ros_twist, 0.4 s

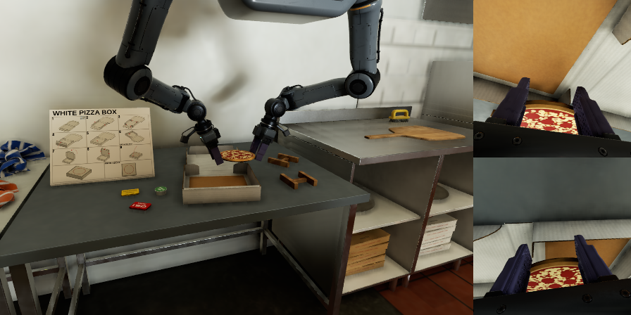R 334 -91 98, 0 37 -93, -100 0 0, 60. L 334 74 98, 0 -38 -93, 100 -1 0, 60. Base. Camera -714 365 461, 89 -32 -31, -33 -94 2

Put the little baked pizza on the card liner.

right_twist: {linear: {x: 0.000, y: 0.000, z: 0.000}, angular: {x: 0.00, y: 0.00, z: 0.00}}
right_gripper: {position: 0.060}
left_twist: {linear: {x: 0.000, y: 0.000, z: 0.000}, angular: {x: 0.00, y: 0.00, z: 0.00}}
left_gripper: {position: 0.060}
cmd_vel: {linear: {x: -0.032, y: -0.015}, angular: {z: 0.113}}
